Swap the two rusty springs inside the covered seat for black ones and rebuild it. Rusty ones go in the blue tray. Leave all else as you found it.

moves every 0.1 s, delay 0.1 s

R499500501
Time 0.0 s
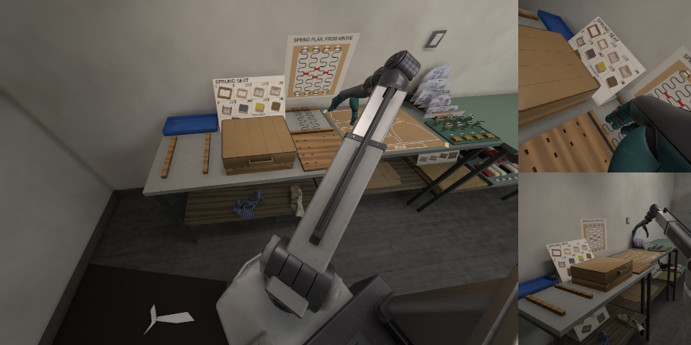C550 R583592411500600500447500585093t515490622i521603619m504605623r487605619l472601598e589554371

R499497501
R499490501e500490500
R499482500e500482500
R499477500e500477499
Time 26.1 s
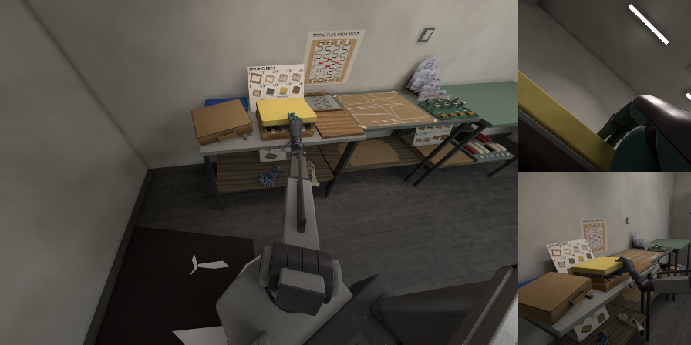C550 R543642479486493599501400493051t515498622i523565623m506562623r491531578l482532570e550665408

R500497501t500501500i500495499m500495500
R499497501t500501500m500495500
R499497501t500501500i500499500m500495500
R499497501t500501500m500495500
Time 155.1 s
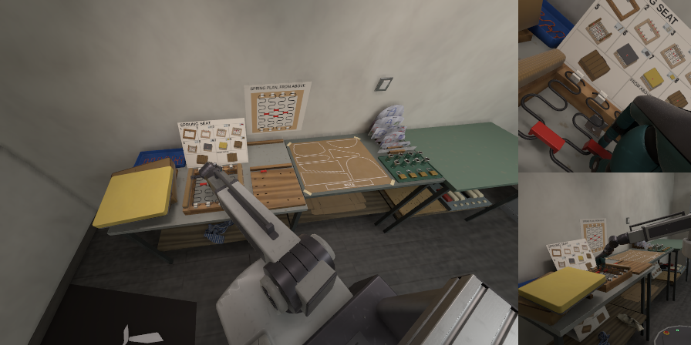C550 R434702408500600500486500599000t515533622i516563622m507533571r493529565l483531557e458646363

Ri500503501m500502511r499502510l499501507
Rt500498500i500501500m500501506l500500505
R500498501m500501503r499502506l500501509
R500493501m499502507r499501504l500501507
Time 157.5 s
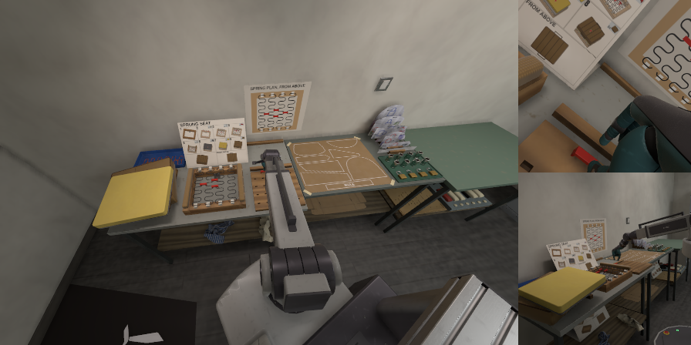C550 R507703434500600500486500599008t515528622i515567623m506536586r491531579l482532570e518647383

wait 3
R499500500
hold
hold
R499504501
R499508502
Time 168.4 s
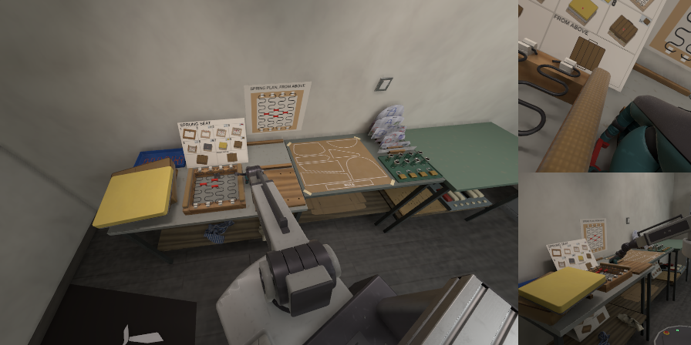C550 R480718422479598500502501600018t515521623i515571623m506536587r491532579l482532571e501661372

Rt501517495i502484497l502499496
Rm500498496r500499496l502499496
Rt501517496i502484497m500498496r500499496l502499496
R500500500m500498496r500499496l501499496
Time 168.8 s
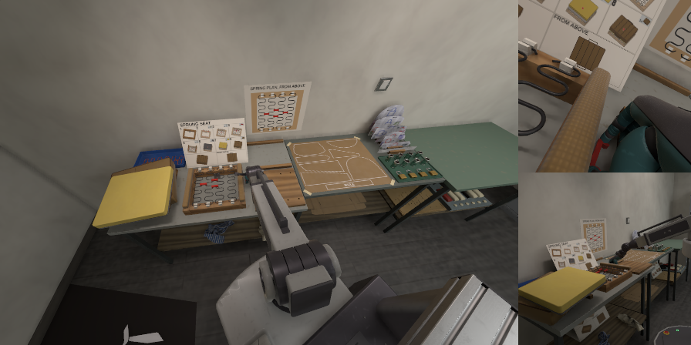C550 R480718422479598500502501600015t515522622i515570623m506535583r491531575l483531566e501661372

R501495500m500499496r500499496l501499496
R502489500m500499496r500499496l501499496
R503482501m500499496r500499496
R505477501m500499496r500499496l500500498
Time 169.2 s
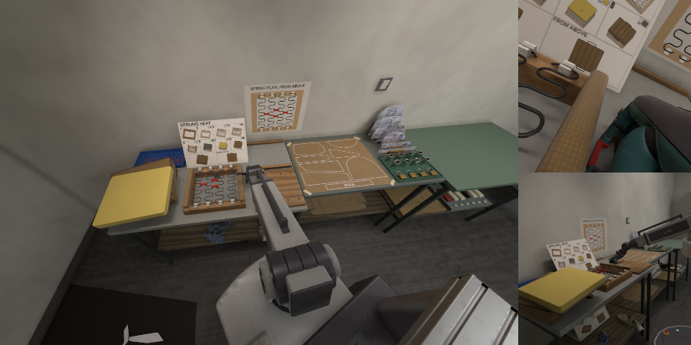C550 R481716422479598500503501600014t515522622i515570623m507533578r492529571l484530561e501659372

R512477501500499501500m500499496r500499496
R520481502500498501500
R532489504500496500500m500500497r500500496l500501499
R542496506500495500500
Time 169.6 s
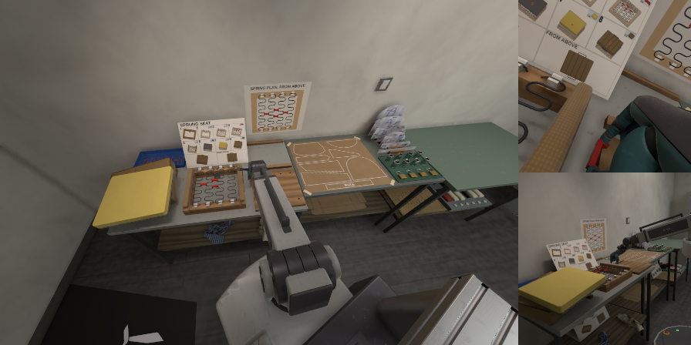C550 R486707422479598500501501600014t515522622i515570623m507532573r492528568l483530559e506651372

R549500507500494500500
R551501507500494500500m500500498r500500497l501501500
R550501507501494500500
R548501507501494499500
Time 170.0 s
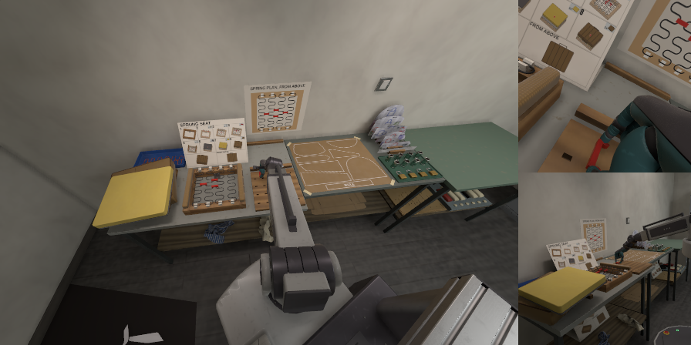C550 R505706425479598498493500600014t515522622i515570623m507532571r492528565l483531557e523651375

R540505506500495499500
R530509504
R517513502500499500500
R506513501
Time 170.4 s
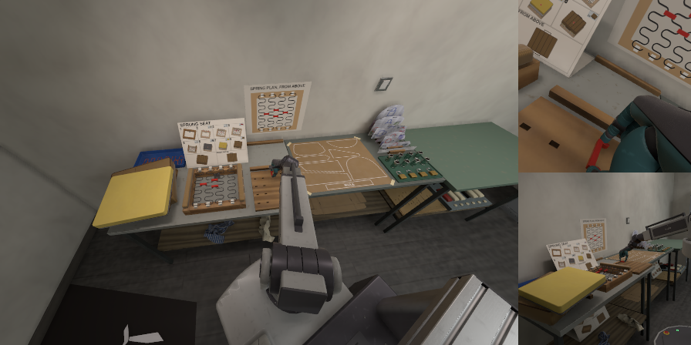C550 R522708427479598497486500599014t515522622i515570623m507532570r492528565l483531556e538653378

R500509501
hold
hold
hold
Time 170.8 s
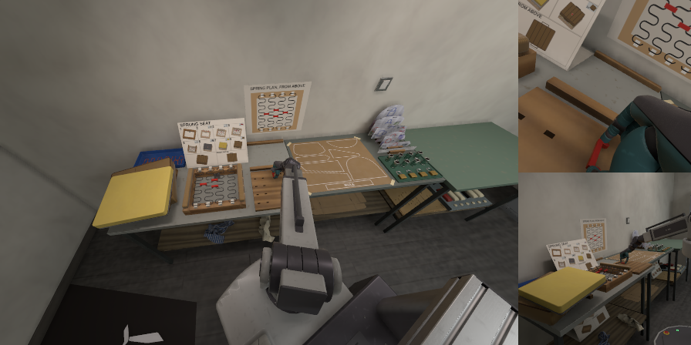C550 R524712427479598498486499599014t515522622i515570623m507532570r492528565l483531556e540656378

hold
R500501500
R500502500
R500502501
R499502501
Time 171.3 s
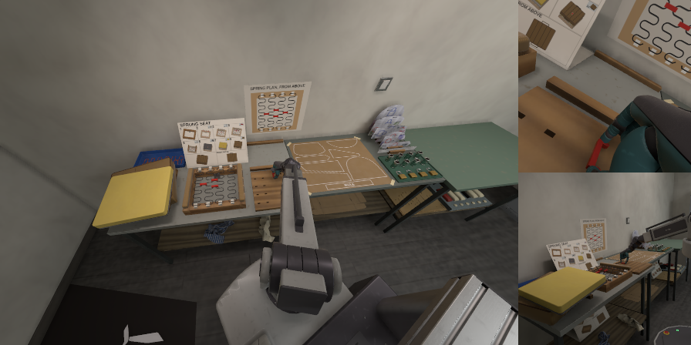C550 R524712427479598498486499599014t515522622i515570623m507532570r492528565l483531556e540656378

R499503501
R500503501
R500503501
R500503500
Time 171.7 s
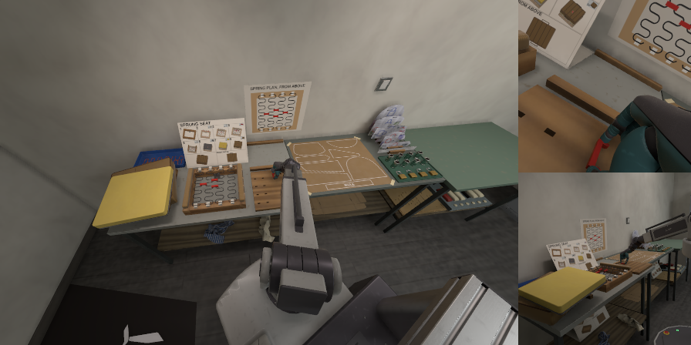C550 R524713427479598497486500599014t515522622i515570623m507532570r492528565l483531556e540657378

R499503500
hold
R499500501
hold
hold
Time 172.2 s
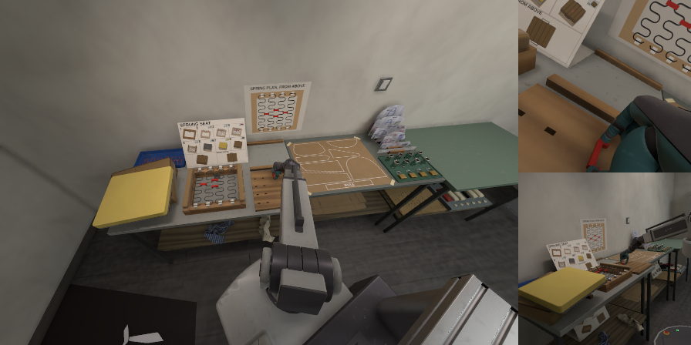C550 R524713427479598497486500599014t515522622i515570623m507532570r492528565l483531556e540657378

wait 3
Rt500508498i501492499r500500499
Rt500501500i500501500r500500499l500500499
Rt500499500r499500500l499500500
Rr499500500l500500501
Rt500499500i500500499r500500501l501500501
Rt500499500i500501500r501500500l501500500
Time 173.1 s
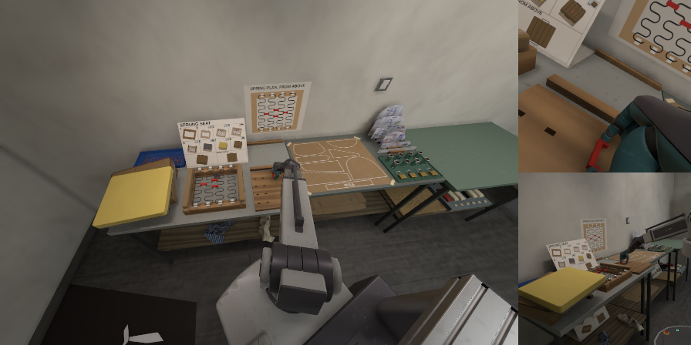C550 R524713427479598497486500599016t515521622i515572623m507532570r492528565l483531556e540657378

Rt500495500i500505500m500500501l501500501
Rt500492500i500509500m500500506r500500503l500499505
Ri500509500m500502511r499502507l499500509
Rt500497500i500505500m500502511r499502508l499500506
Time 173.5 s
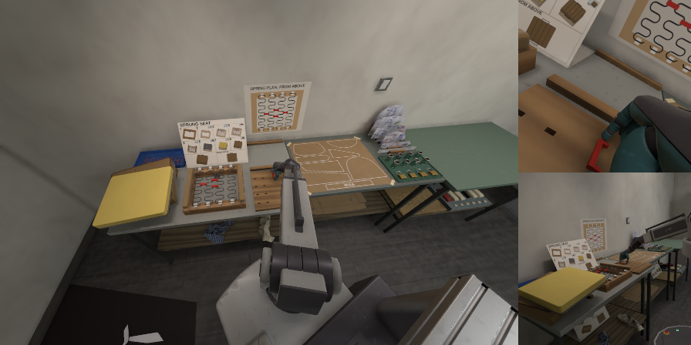C550 R524713427479598497486499599026t515515622i515579623m507532574r492528567l483530559e540657378

Ri500502500m500503509r499501505l499502509
Rm499503506r500500504
Rm499501503r500501503l500501502
Rm500501502r500501502l500501502
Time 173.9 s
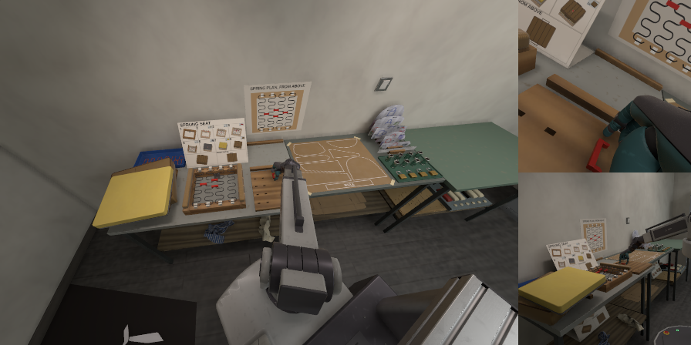C550 R524713427479598497486499599031t515513622i515582623m506535585r492530576l482532568e540657378

Rm500501502r500501502l500501502
Rl500500503
Rl500500501
Rl501500501
hold
R500500501500499499500
R499499501500499496500
R498498500501500492500
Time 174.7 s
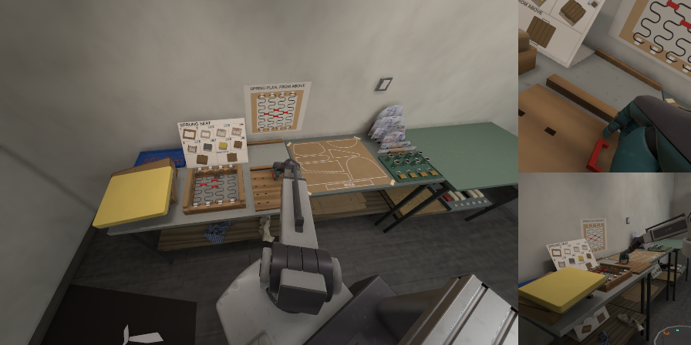C550 R524713427480598497485500599031t515513622i515582623m506536587r492531578l482532570e539657378

R497497500501500486500
R496496500502500481500
R495495500503500477500
R495496499503500475500
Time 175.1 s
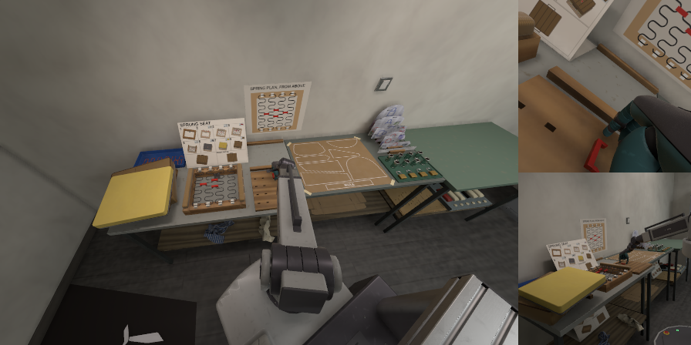C550 R523712427501600500485500599031t515513622i515582623m506536587r492531578l482532570e529654376

R495498500503500473500
R495501500504500473500
R495502500504500473500
R495502500504500473500
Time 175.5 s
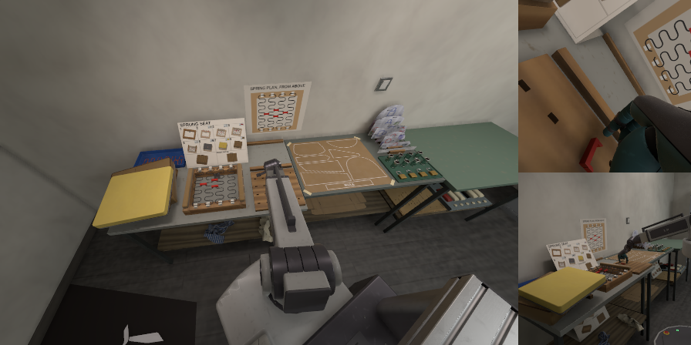C550 R523711427538593505485500599031t515513622i515582623m506536587r492531578l482532570e513656374

R496503500503500473500
R496503501503500475500
R497503501503500477500
R498502501502500483500
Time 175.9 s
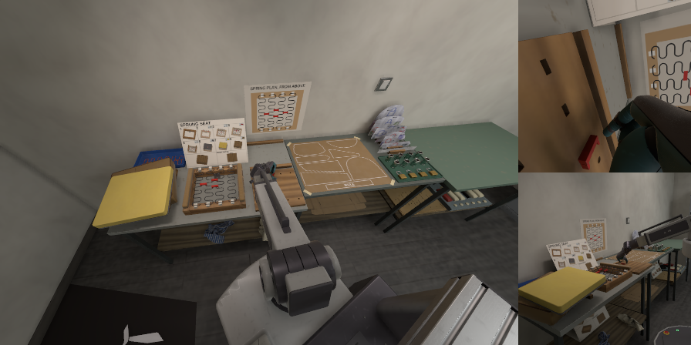C550 R523711427568573510485500599031t515513622i515582623m506536587r492531578l482532570e501664373

R498501500501500489500
R499501500501500494500
hold
R500500501500500499500
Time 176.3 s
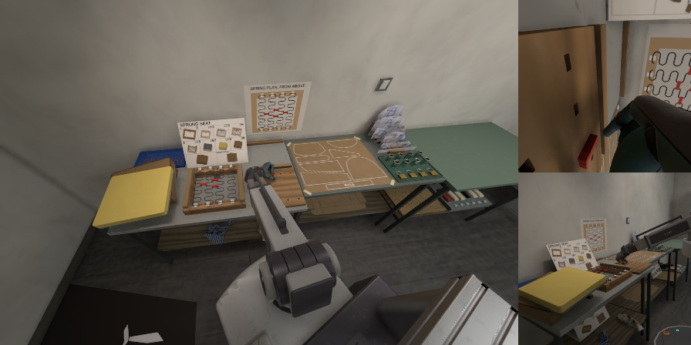C550 R522711427578562512485500599031t515513622i515582623m506536587r492531578l482532570e497667373

hold
hold
R499502500
R499504500499501500500
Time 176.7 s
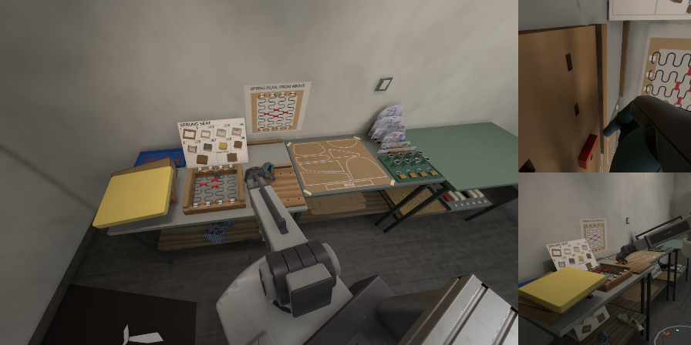C550 R522711427578562512485500599031t515513622i515582623m506536587r492531578l482532570e497667373

R498505500
R498504501500501500500
hold
R499501501500501500500
